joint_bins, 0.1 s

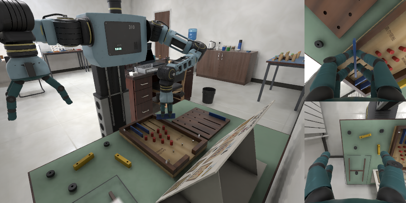R joints 83 111 -77 134 96 -93 -67, 290 -410 1079, 0 0 -100, 0 100 0, 112, tips 19 -66 131, 19 66 131, -19 66 131, -19 -66 131. L joints 63 36 -99 119 58 -80 -134, 317 81 867, 0 1 -100, 74 -67 0, 0, tips 18 7 131, 19 -9 131, -19 -8 131, -19 9 130. Torso joints 780. Base. Camera 786 -434 1256, -68 61 -41, 67 74 -2

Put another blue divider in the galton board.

128 128 128 128 128 128 128 255 128 128 128 128 128 128 128 128 128 128 128 128 130 114 123 125 128 128 109 0 128 128 128 128 128 128 128 128 128 128 128 128 128 128 128 128
